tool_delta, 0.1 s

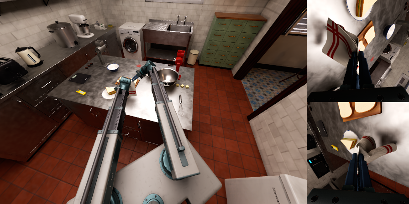R -192 624 769, -70 70 12, 59 67 -46, 2. L -250 622 698, -26 69 67, -58 -67 47, 4. Camera 827, 0 78 62, 100 0 0

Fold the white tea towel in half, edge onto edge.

R500501501500500500502 L500499501500500500499
